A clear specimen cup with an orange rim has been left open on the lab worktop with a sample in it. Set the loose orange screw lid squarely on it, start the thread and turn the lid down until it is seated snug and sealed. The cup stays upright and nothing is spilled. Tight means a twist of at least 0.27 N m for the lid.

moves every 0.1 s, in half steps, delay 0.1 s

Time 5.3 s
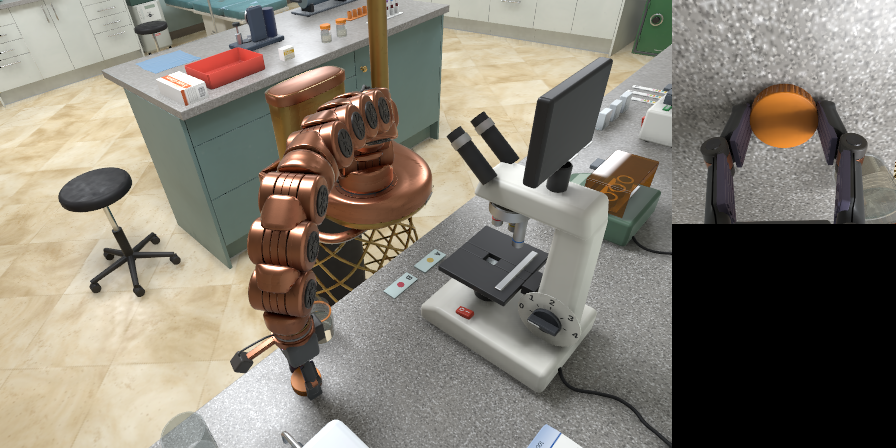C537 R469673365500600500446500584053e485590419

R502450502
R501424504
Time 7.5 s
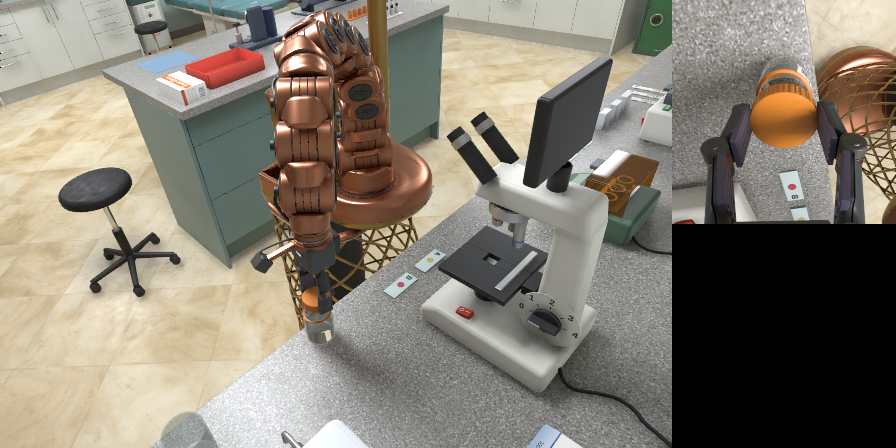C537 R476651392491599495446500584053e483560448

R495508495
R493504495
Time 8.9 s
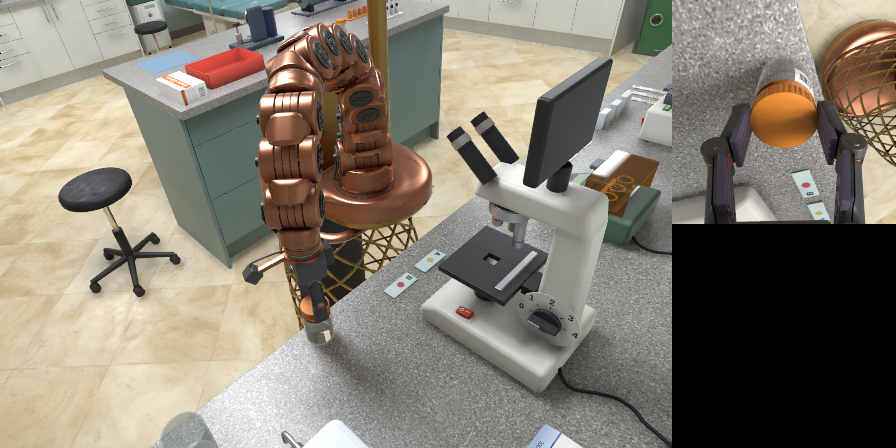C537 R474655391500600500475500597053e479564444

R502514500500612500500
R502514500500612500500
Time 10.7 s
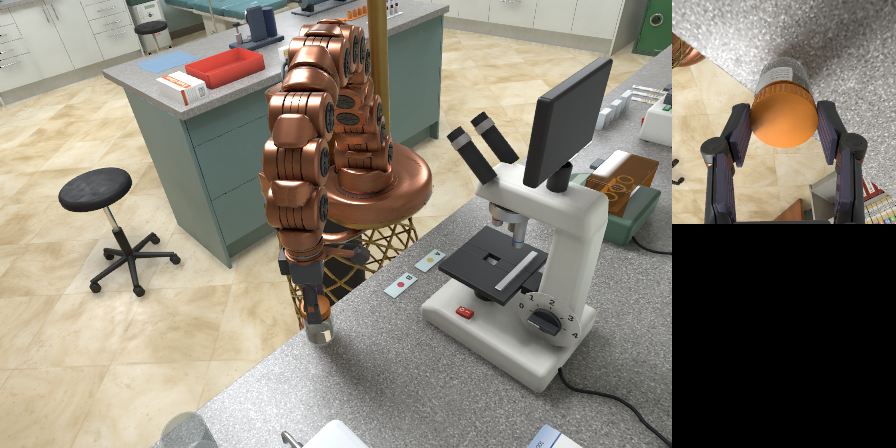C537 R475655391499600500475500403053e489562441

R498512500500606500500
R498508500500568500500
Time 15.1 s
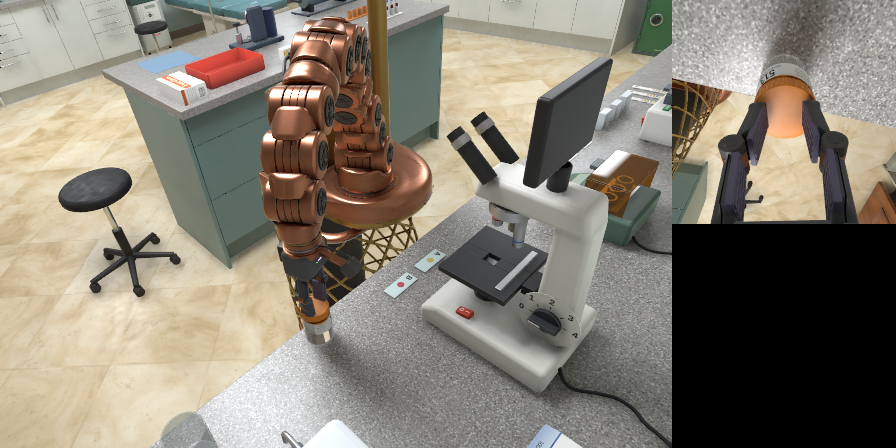C537 R475652391500600499449499414032e489560442

hold
R500508502502502500508
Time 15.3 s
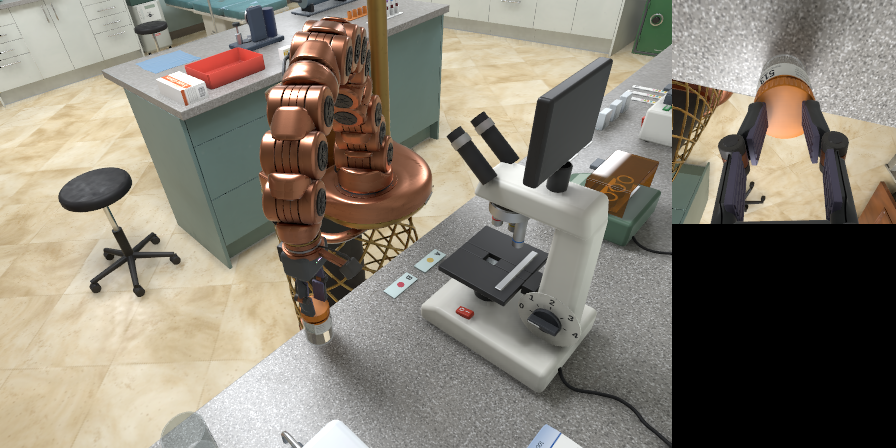C537 R475652391500600499449499414032e489561442

R500492502502502500517
R500480502
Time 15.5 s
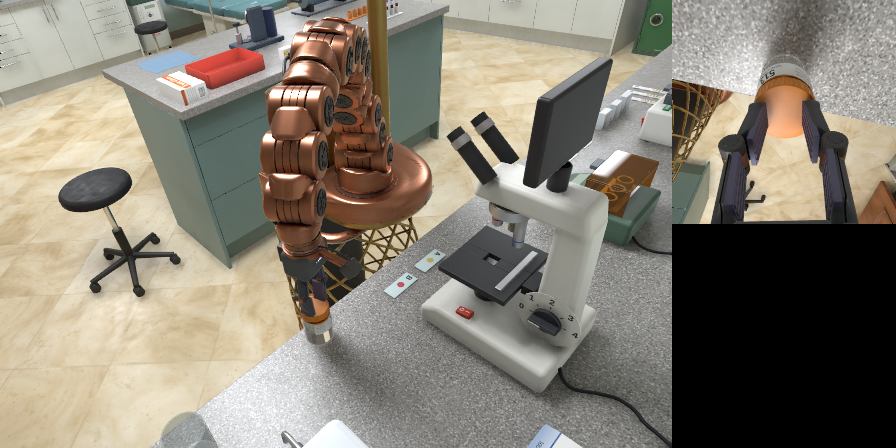C537 R475652391499600500449500414039e489560442

R500468500500502500540
R500454498500502500540
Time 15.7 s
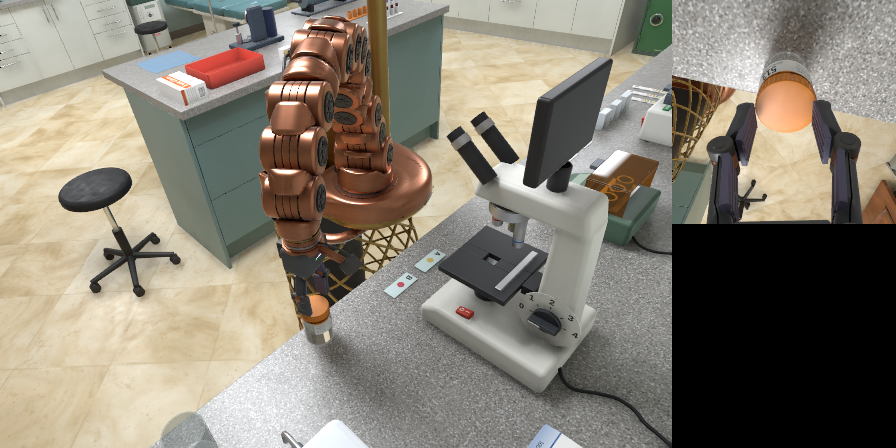C537 R475649392500600500448500414055e489559443

R498440498500502500540
R498432498500500500532
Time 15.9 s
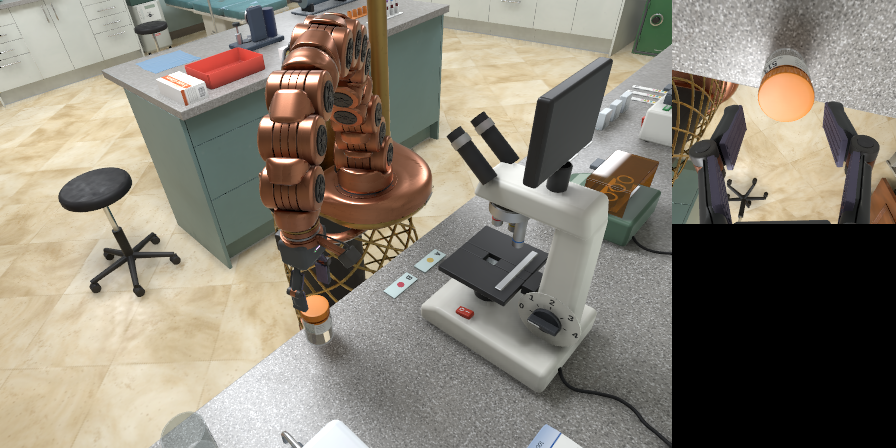C537 R475642391499600500448500415073e489556444

R500434500
R500446500
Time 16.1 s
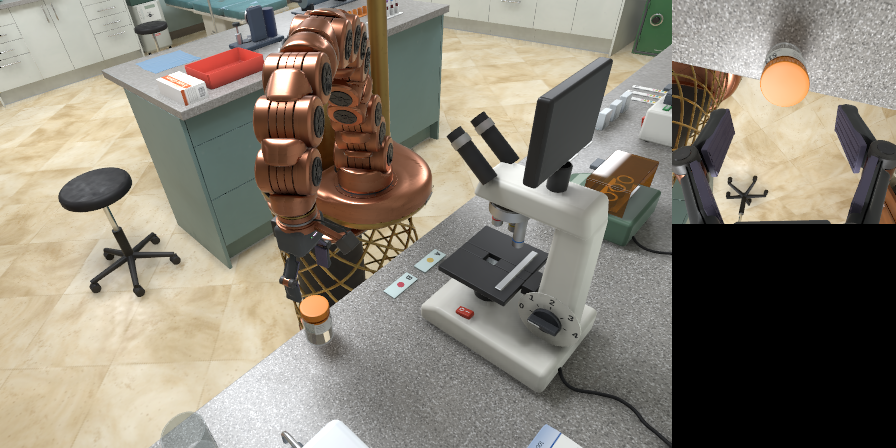C537 R475635391499600500448500415090e489553446

R500460500
R500480500
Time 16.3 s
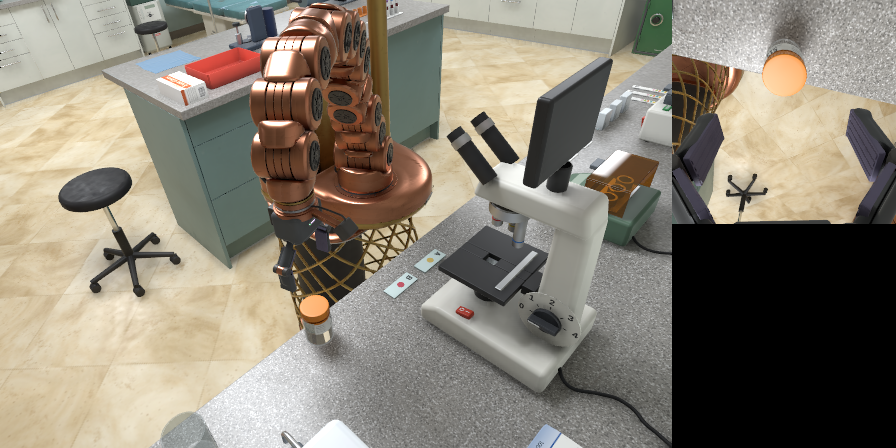C537 R475631391499600500448499415096e489552447

hold
hold
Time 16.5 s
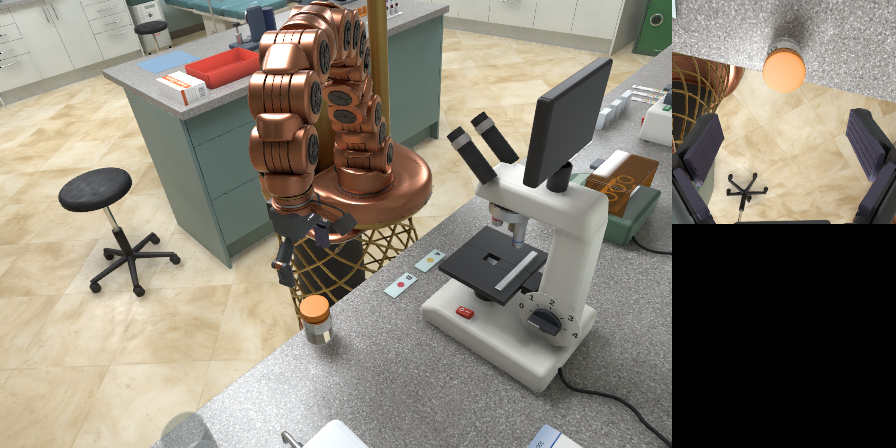C537 R475630391499600500448500415096e489551447

hold
hold
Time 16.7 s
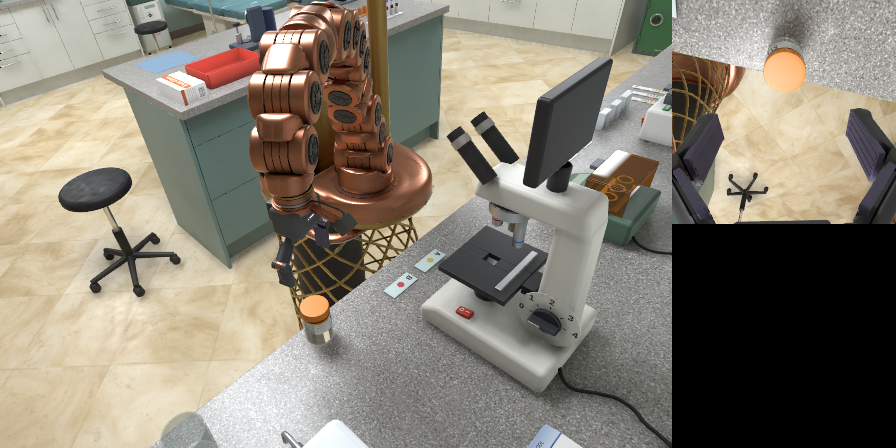C537 R475630391499600500448500415096e489551447

hold
hold
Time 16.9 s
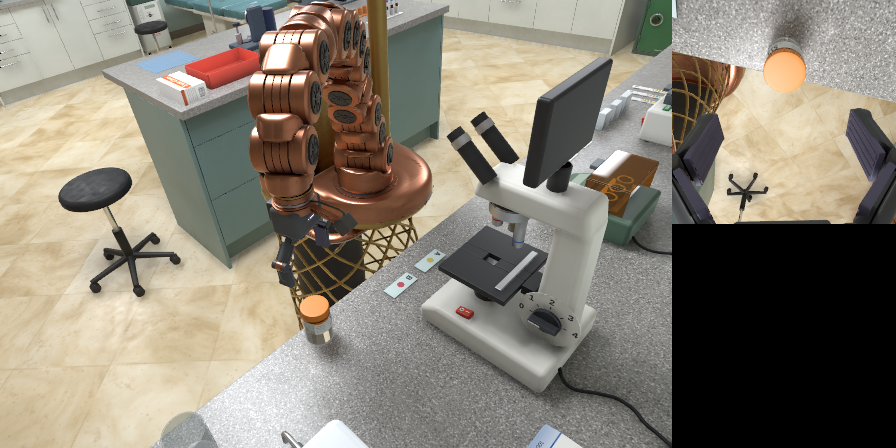C537 R475630391499600500448500415096e489551447

hold
hold
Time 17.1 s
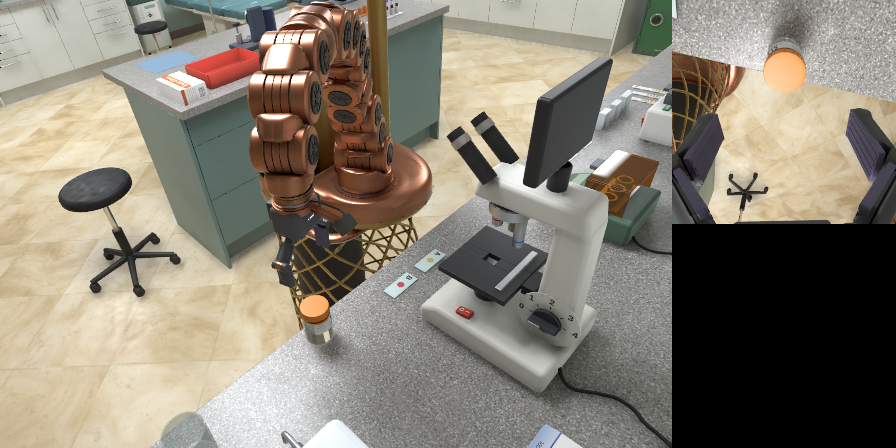C537 R475630391499600500448500415096e489551447

hold
hold
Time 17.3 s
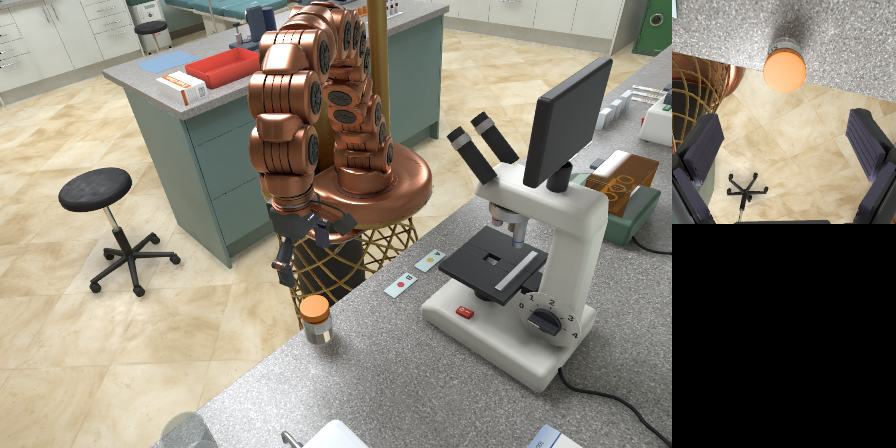C537 R475630391499600500448500415096e489551447

done
